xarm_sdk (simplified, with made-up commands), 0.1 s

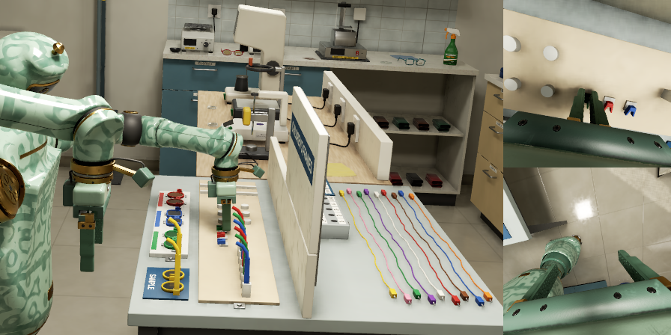R 286 -379 227, 0 0 -100, 0 -100 0, 110. L 537 327 20, 7 -1 -100, 0 -100 1, 11. Base. Camera 439 -1661 751, 7 96 -28, 100 -6 6
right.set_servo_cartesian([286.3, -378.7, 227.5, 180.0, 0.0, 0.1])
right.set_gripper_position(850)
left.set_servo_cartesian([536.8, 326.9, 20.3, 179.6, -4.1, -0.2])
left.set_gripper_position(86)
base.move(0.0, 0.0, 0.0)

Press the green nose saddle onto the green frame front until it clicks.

right.set_servo_cartesian([286.3, -378.7, 227.5, 180.0, -0.1, 0.1])
left.set_servo_cartesian([536.6, 327.2, 20.1, 179.6, -4.2, -0.2])
left.set_gripper_position(0)
base.move(0.0, -0.1, 0.0)
